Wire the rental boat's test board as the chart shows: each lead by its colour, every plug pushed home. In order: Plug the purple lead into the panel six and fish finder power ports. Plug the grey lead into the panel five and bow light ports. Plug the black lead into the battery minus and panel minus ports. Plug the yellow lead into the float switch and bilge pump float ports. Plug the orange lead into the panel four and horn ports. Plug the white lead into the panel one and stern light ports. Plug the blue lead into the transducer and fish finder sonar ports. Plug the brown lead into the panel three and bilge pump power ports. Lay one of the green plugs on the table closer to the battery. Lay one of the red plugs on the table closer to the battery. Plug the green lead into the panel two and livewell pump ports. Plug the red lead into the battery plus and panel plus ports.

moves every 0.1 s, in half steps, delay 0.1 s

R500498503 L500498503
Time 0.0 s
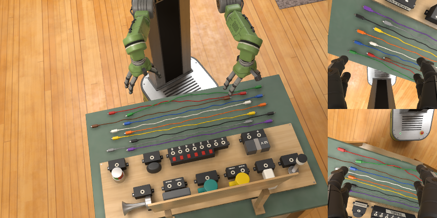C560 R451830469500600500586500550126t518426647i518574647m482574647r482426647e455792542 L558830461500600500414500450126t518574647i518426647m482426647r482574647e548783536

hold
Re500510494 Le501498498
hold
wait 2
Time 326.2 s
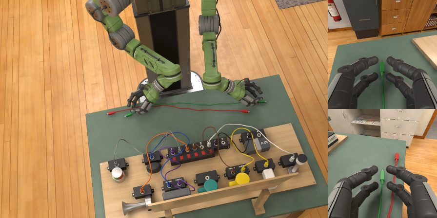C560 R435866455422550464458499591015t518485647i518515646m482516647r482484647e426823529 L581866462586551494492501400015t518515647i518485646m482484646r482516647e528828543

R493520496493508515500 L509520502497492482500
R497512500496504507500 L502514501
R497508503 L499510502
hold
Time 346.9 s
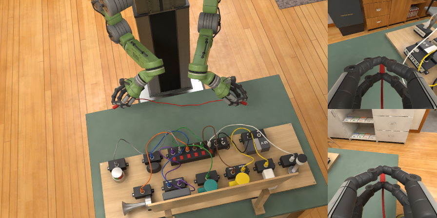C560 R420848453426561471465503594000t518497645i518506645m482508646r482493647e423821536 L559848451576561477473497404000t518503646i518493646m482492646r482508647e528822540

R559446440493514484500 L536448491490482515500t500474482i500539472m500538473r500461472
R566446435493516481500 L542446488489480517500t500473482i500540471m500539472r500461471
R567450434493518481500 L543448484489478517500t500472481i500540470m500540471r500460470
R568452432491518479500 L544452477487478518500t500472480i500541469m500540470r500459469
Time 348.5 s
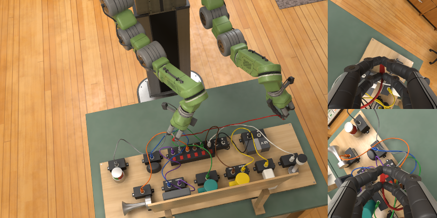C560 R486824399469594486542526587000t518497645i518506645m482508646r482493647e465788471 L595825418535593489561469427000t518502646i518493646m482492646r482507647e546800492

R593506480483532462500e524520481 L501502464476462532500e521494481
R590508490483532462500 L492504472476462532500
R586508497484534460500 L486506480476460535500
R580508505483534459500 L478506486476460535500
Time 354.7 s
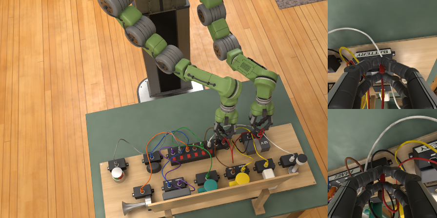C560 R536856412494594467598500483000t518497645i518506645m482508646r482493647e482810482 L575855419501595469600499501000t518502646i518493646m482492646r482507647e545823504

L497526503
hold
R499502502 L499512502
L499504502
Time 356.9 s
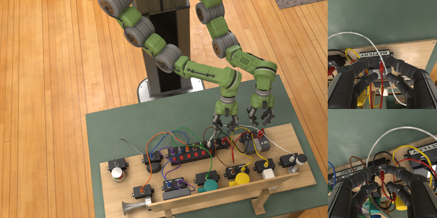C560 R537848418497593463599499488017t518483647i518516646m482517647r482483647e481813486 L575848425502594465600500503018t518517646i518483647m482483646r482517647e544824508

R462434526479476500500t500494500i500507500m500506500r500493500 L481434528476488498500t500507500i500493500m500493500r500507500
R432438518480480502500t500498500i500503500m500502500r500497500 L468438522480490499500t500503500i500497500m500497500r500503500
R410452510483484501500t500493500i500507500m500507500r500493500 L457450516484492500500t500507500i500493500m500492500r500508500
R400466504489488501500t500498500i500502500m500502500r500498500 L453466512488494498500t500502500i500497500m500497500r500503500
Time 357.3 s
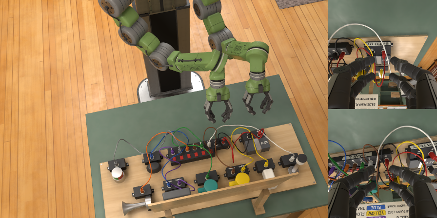C560 R528834423505586449600498505027t518479647i518521647m482521647r482478647e473819493 L570834430507586450599499512029t518523646i518478647m482478646r482522647e540826516

R396476498493492502500t500493500i500507500m500507500r500493500 L451476511491496498500t500507500i500492500m500492500r500508500
R395480497493494502500t500498500i500502500m500502500r500498500 L453480509493498499500t500502500i500497500m500497500r500503500
R393484498493496502500t500494500i500507500m500507500r500493500 L454482508494498500500t500507500i500493500m500493500r500507500
R393486498496496502500t500499500i500502500m500502500r500498500 L454486508494498500500t500502500i500498500m500498500r500502500
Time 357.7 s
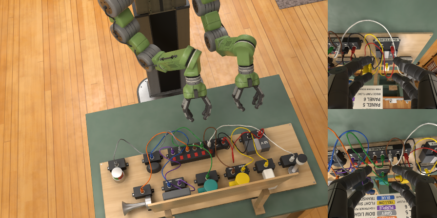C560 R506829422508582444599498512038t518473647i518527647m482526647r482473647e460826498 L560829432510583445599499515040t518528646i518472647m482472647r482528647e536828521

R392488497496496502500t500494500i500507500m500507500r500493500 L453488509494498500500t500507500i500494500m500493500r500507500
R392488497496498502500t500498500i500502500m500502500r500498500 L452488507t500502500i500498500m500497500r500503500
R393490496496498502500t500493500i500507500m500507500r500493500 L452488507497498500500t500505500i500494500m500494500r500506500
R395492494496498502500t500498500i500502500m500502500r500498500 L452492507496498499500t500502500i500497500m500498500r500502500
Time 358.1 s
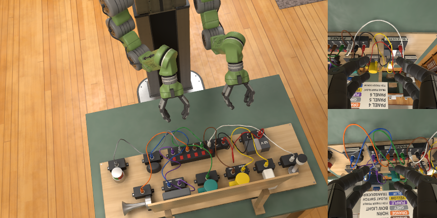C560 R483826422510580441599498515047t518468647i518532647m482531647r482468647e447830503 L550826433510581442599499517050t518533646i518467647m482467647r482533647e532829524

R400494496496498502500t500495500i500505500m500506500r500495500 L456492505496498499500t500504500i500496500m500496500r500504500
R410494497499498502500t500498500i500502500m500502500r500498500 L462492504
R429494497499498502500t500496500i500504500m500504500r500496500 L469494505499500502500i500497500
R449496498 L478498505497500500500i500498500
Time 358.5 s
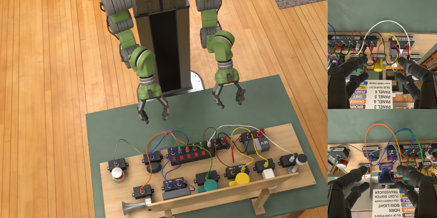C560 R463825420512579440598499517056t518464647i518536647m482536647r482464647e438832506 L541825434512579440598499518058t518537646i518464647m482463647r482537647e530829526

R473498501 L489498504t500501500
L496498502
hold
R500500503
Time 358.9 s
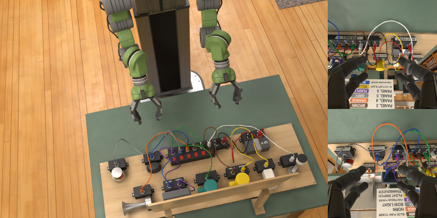C560 R458825420511579440598499518060t518462647i518538647m482538647r482462647e436832507 L539824434512579440598499518060t518538646i518462647m482463647r482537647e529830526

hold
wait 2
R502500501 L502500501
hold
hold
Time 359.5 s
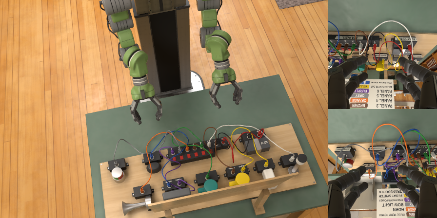C560 R458825420511579440598500517060t518462647i518538647m482538647r482462647e436832507 L539824434512579440598499518060t518538646i518462647m482463647r482537647e529830526

hold
hold
hold
hold
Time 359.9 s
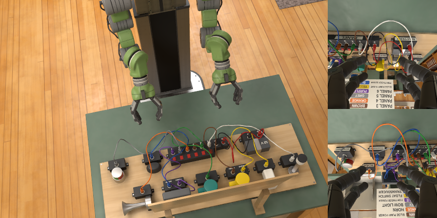C560 R458825420511579440598500517060t518462647i518538647m482538647r482462647e436832507 L539825434512579440598499518060t518538646i518462647m482463647r482537647e529830526

hold
hold
hold
hold
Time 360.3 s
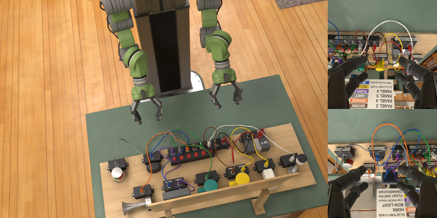C560 R458825420511579440598500517060t518462647i518538647m482538647r482462647e436832507 L539825434512579440598499518060t518538646i518462647m482463647r482537647e529830526

done
